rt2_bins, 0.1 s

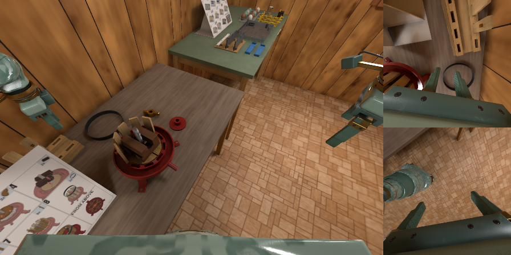R 365 -371 323, 1 1 -100, 70 -71 0, 110. L 459 479 212, 0 0 -100, 75 66 0, 34. Base. Camera 126 1 630, 61 1 -80, 1 -100 0

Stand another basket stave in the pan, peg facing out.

0 128 128 128 128 128 128 0 125 146 124 127 128 142 177 128 128 128
